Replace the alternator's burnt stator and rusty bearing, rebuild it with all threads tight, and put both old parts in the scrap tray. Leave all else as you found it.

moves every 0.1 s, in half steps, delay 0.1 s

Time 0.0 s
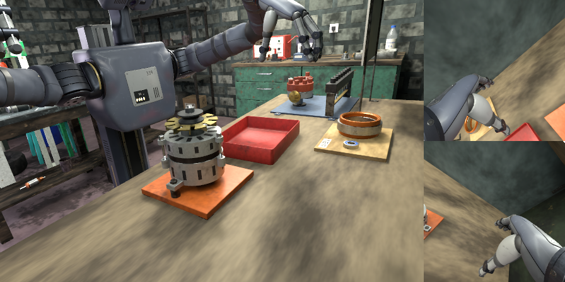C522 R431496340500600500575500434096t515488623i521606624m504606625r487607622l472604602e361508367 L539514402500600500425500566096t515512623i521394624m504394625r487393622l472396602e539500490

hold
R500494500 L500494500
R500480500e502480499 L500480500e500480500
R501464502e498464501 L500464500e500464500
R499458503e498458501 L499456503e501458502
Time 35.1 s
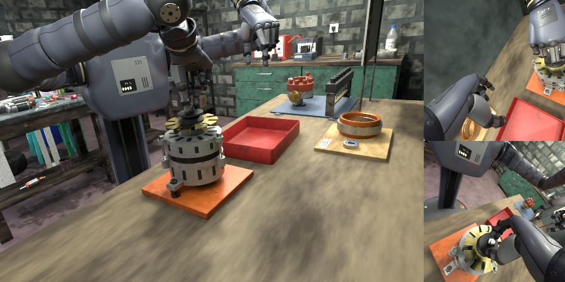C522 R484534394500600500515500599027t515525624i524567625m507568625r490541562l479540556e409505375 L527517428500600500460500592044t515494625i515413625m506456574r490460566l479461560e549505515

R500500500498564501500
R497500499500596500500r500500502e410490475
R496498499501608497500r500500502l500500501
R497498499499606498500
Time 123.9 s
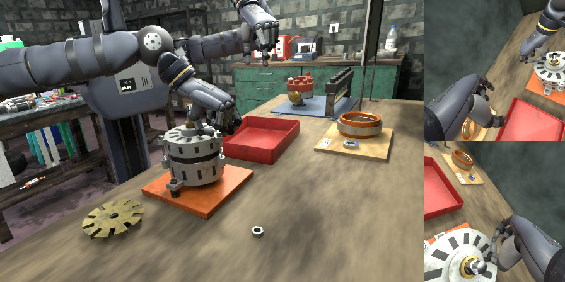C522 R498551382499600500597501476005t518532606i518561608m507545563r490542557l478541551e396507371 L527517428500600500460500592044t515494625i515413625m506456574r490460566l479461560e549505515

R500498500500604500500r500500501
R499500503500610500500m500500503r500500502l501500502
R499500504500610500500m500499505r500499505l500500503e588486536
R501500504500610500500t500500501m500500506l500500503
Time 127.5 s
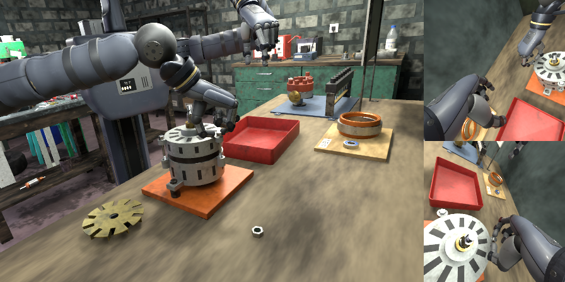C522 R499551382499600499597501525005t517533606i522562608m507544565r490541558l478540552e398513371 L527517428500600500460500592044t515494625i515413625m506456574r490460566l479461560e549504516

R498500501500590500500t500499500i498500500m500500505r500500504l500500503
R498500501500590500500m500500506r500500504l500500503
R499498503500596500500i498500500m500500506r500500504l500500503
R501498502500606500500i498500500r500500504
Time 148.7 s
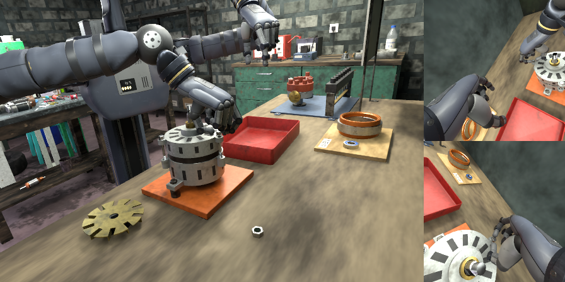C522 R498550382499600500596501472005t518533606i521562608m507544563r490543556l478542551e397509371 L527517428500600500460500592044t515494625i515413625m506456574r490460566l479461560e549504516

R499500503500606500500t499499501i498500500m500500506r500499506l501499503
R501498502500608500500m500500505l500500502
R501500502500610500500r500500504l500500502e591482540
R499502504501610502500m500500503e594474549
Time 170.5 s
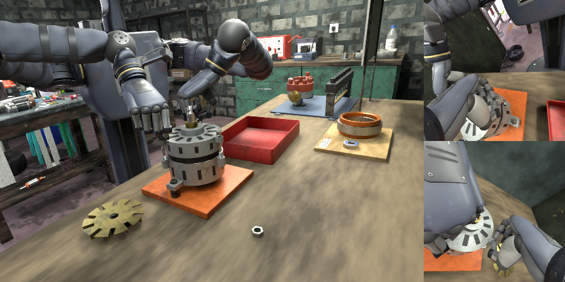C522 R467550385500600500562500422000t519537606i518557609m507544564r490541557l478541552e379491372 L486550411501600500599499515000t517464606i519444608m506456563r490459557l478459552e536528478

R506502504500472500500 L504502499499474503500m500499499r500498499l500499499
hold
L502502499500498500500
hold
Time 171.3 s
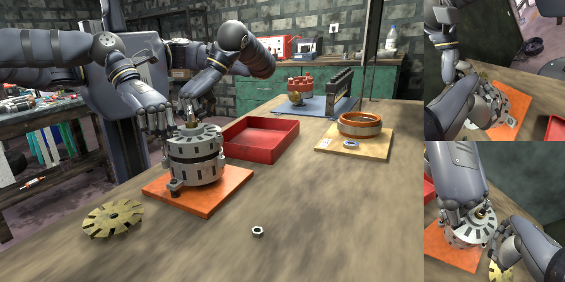C522 R467550385500600499580500440000t518537606i518557609m507545563r490542556l478542551e372494372 L486550411500600500592500540000t517464606i518444608m506455562r490457556l478458551e540528485

R505502507500462500500e479504501 L503502503500464500500t500503500i500497500
R505502507501448502500 L503502503502452499500t501504501i500495500
R505502507500442500500 L501500504500444500500t500504500
R503502508501460497500 L501498504498462501500t500501500i499496500m500501502r500501501l500501501
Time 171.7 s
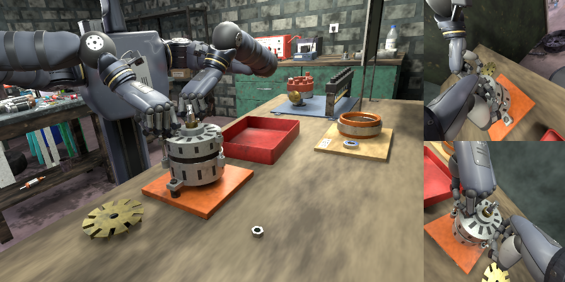C522 R467550385500600500595500469000t518537606i518557609m507545563r490542556l478542551e367495372 L486551411500600500574500568006t517468607i518440608m506455562r490457556l478458551e543527490

R503502508 L501498502500486500500i499498500m500501505r500500503
Lm500501506r500501504l501502505
L501500502500500500500m500500506r500502507l501501503
Rt502517489i504482487r500501500 Lm500500506l501501506
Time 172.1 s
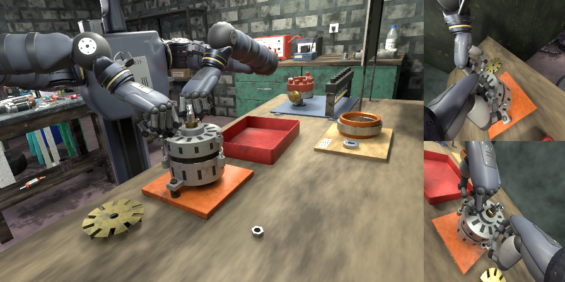C522 R467550385501600500598499481000t517537606i518557609m507545563r490542556l478542551e365497372 L486550411500600500565500576006t517468606i518437608m506456568r490458560l478460554e543527492

Rt500506497i501493496 Lm500500505r500501505
Rt500499500i500501500r500499500 Lm500500502r500500502l500501504
Rt501498500i500502500r500499500 Lm500500502r500500501
Rt501496500i499504500 Lr500500501
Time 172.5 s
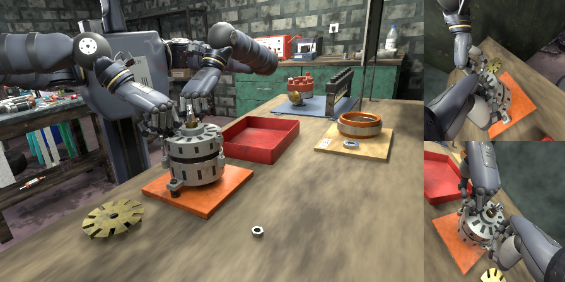C522 R467550386501600500598499481000t516536606i518557609m507545563r490542556l478542551e365497372 L486550411500600500565500576007t517468606i518437608m507456573r490460565l479461559e543527492

Rt501496500i500505500
Ri499504500m500500501
Rt500499500m500499505r500498503l500500503
Ri500500499m500499506r500499506l501498505
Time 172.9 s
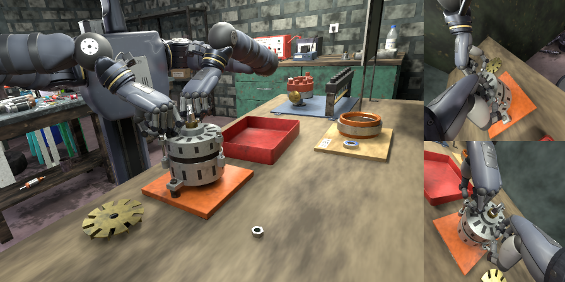C522 R468551386501600500598499481007t517532606i518563609m507544563r490541556l478542551e365497372 L486551411500600500565500576006t517468606i518437608m507456574r490460566l478461560e543527492

Rm500500506r500499505l501497506
Rm500500506l500499503
Rm500500505r500500502l500500502
Rr500500502l500500502
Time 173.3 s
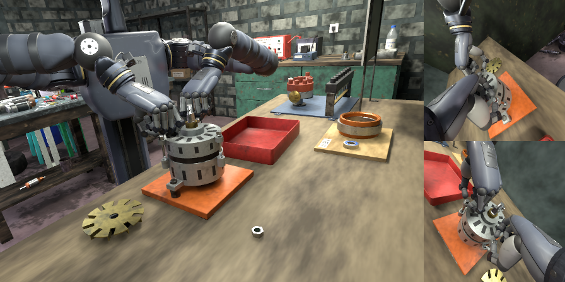C522 R468551386501600500598499481006t517532606i518562608m507544572r490540562l478540557e365497372 L486550411500600500565500576006t517468606i518437608m507456574r490460566l478461560e543527492

Ri500499500r500500504l501499502 Li500501499
R499498498m500500501r500500502
R498498494501506502500r500500502 L500498500500506500500
R498500494501536502500e514506497 L500498500500536500500
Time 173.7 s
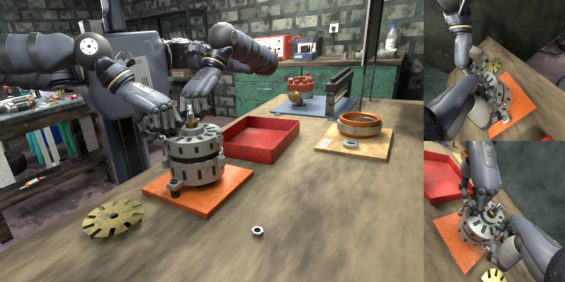C522 R467550386500600500598500480006t517532606i518562608m507543574r490540565l479539559e365497372 L486550411500600500566500575006t517468606i518438608m507456574r490460566l478461560e543527492

R497500499498570501500 L500500500500570500500
R498500501498586501500 L499500498500586500500
R501498502500590500500 L497500499500592500500
R501500502500592500500 L497500499500594500500
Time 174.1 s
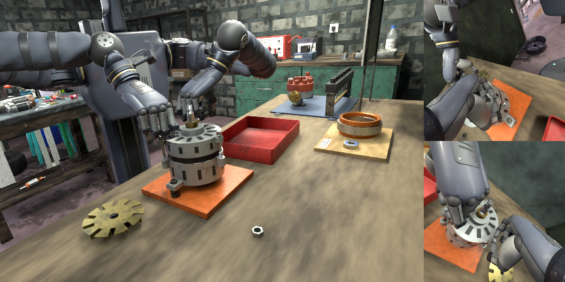C522 R467551385500600501576501435006t517532606i518562608m507543574r490540566l479539559e371496371 L486550411500600500594500533006t517468606i518438608m507456574r490460566l478461560e540528486

R500500500498590501500e587474507 L497500499500588500500
R500500500498558501500 L497502499500556500500
R499500503498522501500 L498500501500522500500
R499500503
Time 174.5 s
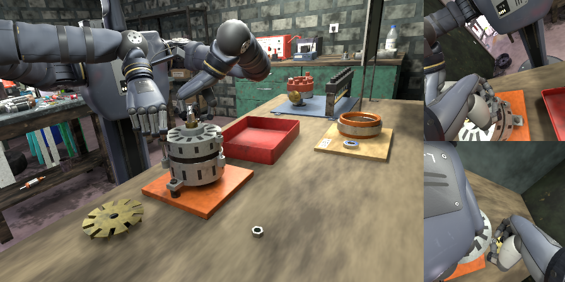C522 R467551386500600500534500406006t517532606i518562608m507543574r490540566l479539559e386492372 L486551411499600500598501482006t517468606i518438608m507456574r490460566l478461560e533527473

hold
Rt500503500i500497500 Lt500497500i500503500
Rt500505500i501495500 Lt500495500i500505500
Ri501495500
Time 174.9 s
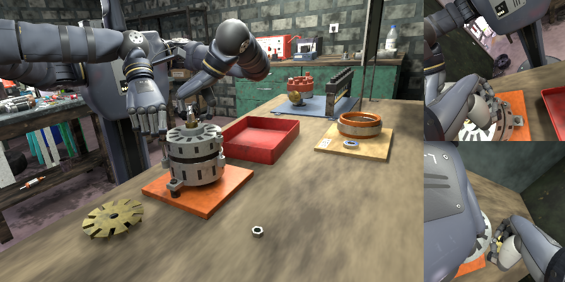C522 R467551386500600500533500406003t517533606i518560608m507543574r490540566l479539559e387492372 L485550411500600500598500481004t517467606i518439608m507456574r490460566l478461560e533527472

Ri501495500 Lt501501500i501505500
Rt500500499i500496498 Lt501499498i501503498
Rt502511493i503487491m500500498r500501498l500500498 Lt502488493i503512493m500500498r500500498l501499498
Rt503520486i505480484m500500497r500500497 Lt503479486i504519486m500500497r500500497
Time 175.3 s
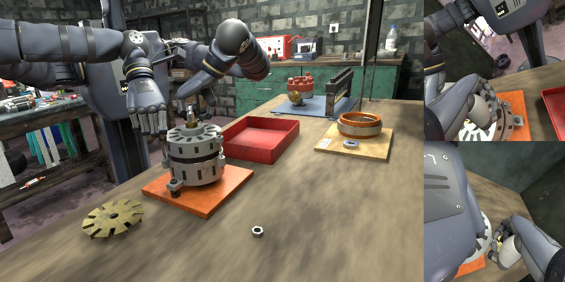C522 R467551386500600500533500406000t517536606i518557609m507543574r490540566l479539559e387492372 L485550411500600500598500481001t518465606i519443607m507456574r490460566l478461560e533527472

Rt504523484i506477481m500500497r500500497l501500497 Lt502483490i501516489m500500497r500500497l501500497
Rt503524484i506475481m500500497r500500497 Lt502485492i498514491m500500497r500500497l501500497
Ri506475480m500500497r500500497l501501498 Lt501489495i501512494m500500497r500500497
Rt503524483m500500497r500500497l501501498 Lt501486493i502514491m500500497r500500497l500500498
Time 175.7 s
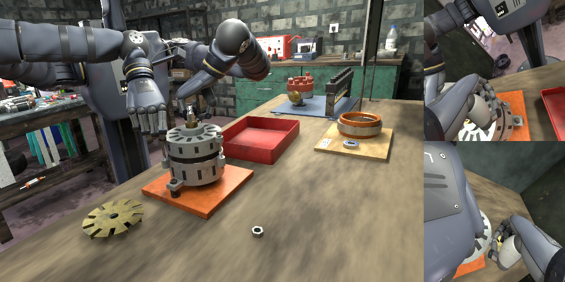C522 R467550386500600500533500406000t518537606i518557609m507544570r490540562l479539556e387492372 L486550411500600500598500481000t519464605i519443608m507456570r490460562l479460556e533527473

Rm500500497r500500497l500500498 Lt501484491i503516489m500500497r500500497l500500498
Rm500500497l500500498 Lt502481488i504518486m500500497l500500498
R500502500500496500500m500500497r500501497l500500498 L500502500500496500500t502478485i504522483m500500497r500499497l500499498
R501502502500474500500 L501502497500474500500t503476483i506523481m500500497l500499498
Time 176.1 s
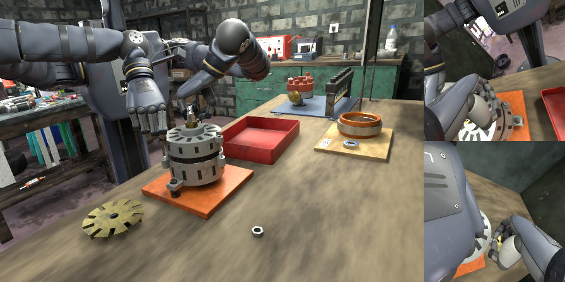C522 R467550386500600500533500406000t518537606i518557609m507544566r490540559l479540553e387492372 L486550411500600500598500481000t519464606i519443608m507456566r490460559l479460553e533527473

R503502501500448500500i506475479m500501498l500501499 L501502497500446500500e527502539
R503502501500434500500 L503502497500432500500m500499498r499499499l500499499
R503502503500432500500m500501498r500501499l500501499 L503502497500434500500t502476483
R503500503500454500500 L503502497498456501500
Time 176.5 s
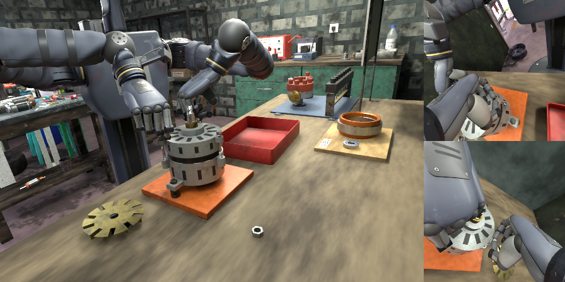C522 R467550386500600500566500425000t518537606i518558609m507545564r490541557l478541552e378494371 L486550411500600500598500520000t519464606i518443608m507455563r490459557l478459551e537527480

Lr500498499
Rr499501499l500501500
hold
R503502503500498500500t503519487i505478484 L502502495500498500500
R503502501500486500500t501508496i502491495r501500500 L503502497500486500500
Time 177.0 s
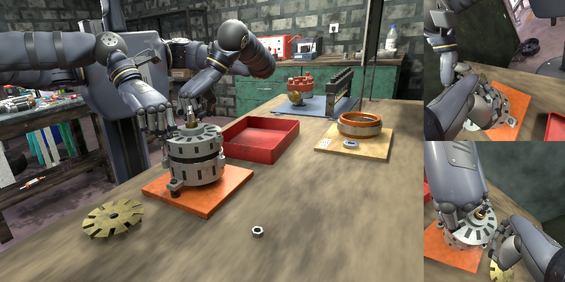C522 R467550385500600500576500435000t518537606i518558609m507545562r490542556l478542551e373496371 L486550411500600500594500533000t519464606i518443608m507455563r490457556l478458551e540528484

R503502501502474499500t500499500i500501500l500499500e477498502 L503502497500474500500
R502502499500468500500t500498500i500502500 L505502496501466502500t501476483i506524480
R501500497500466500500t500496500i499504500 L505502496500464500500
R501502497500464500500t500495501i499504500 L505504496500466500500
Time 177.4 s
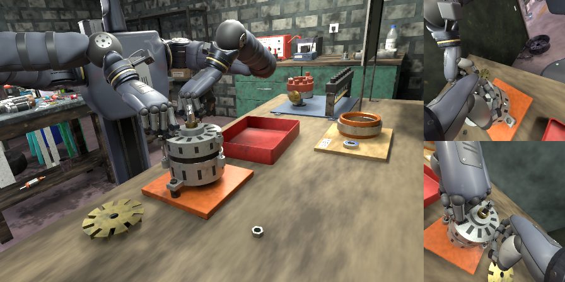C522 R467550386500600500585499448001t517536606i518559609m507545562r491542556l478541551e369496371 L486550411500600500588500548000t519464606i518443608m507455563r490457556l478458551e541528487

R501502496500466500500t500497500i499504500m500500501r500499501 L505504496500466500500e513488523
R501500497500466500500i500502499m500499505r499499502l501499504 L507504495500464500500
R501500497500468500500i500500499m500498507r499499506l501499503 L508504497500466500500
R503500497500480500500m500498507l501499506 L508502497500478500500
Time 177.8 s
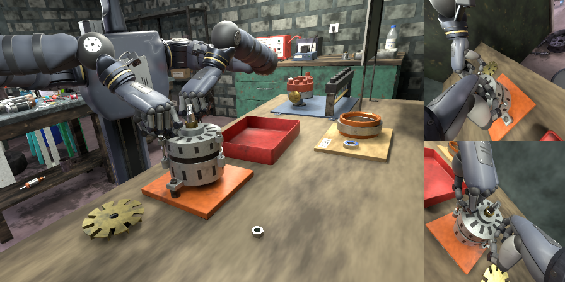C522 R467550386500600500596500472007t517532606i518563609m507544564r491541557l478541552e366499371 L486550411500600500573500569000t519464606i519443608m507455563r490457556l478458551e543526491

R503502497500492500500m499500506
Rm499501504r500500502l500499504
Rm500500502r500500502l500500502 L507504495500498500500
R502500499m500500502r500500502
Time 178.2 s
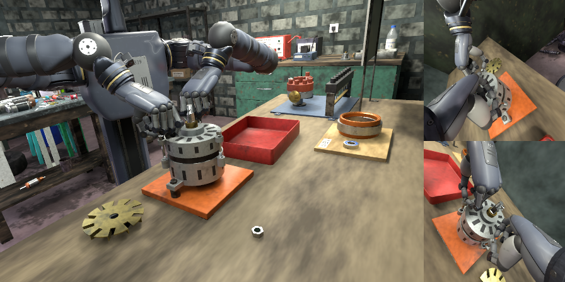C522 R467551385500600499598499482006t517532606i518563608m506543572r490541563l479539558e365500371 L486550411500600500566500575000t519464606i519443608m507455563r490457556l478458551e544525492

Rr500500502
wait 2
R501502497
R503504497
hold
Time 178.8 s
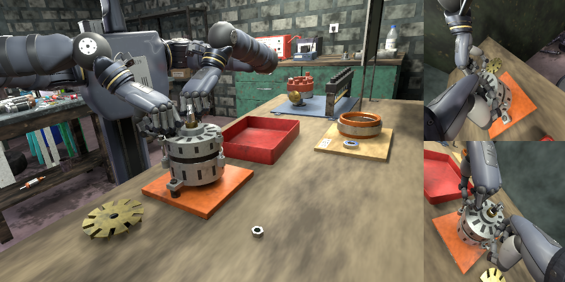C522 R467550385501600499598499481006t517532606i518563608m506543574r490541565l478539559e365500371 L486550411500600500565500576000t519464606i519443608m507455563r490457556l478458551e544525492

hold
R501502497 Lt500476484i506524479
hold
Lt500486492i503515490
Lt500499499i500502499
Lt500501500i500499500
Lt500503500i500497500
